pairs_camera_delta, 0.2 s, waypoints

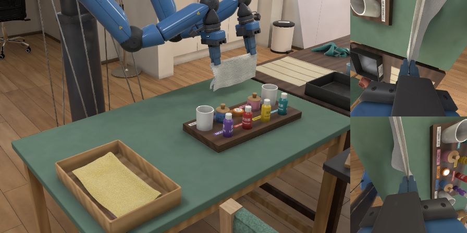R 161 -217 1595, 14 92 36, 60 21 -77, 5. L 324 -274 1707, 22 94 28, -59 -10 80, 7. Base. Camera 1458, -1 -89 -46

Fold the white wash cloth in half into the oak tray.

R: position x=+4 y=-6 z=-10 rotation rx=+0.3 ry=+1.7 rz=-0.9 grip=-1 | L: position x=+6 y=-10 z=-14 rotation rx=+0.2 ry=+2.2 rz=-2.0 grip=-1 | base forward=+0 left=+0 turn_left=+0.0
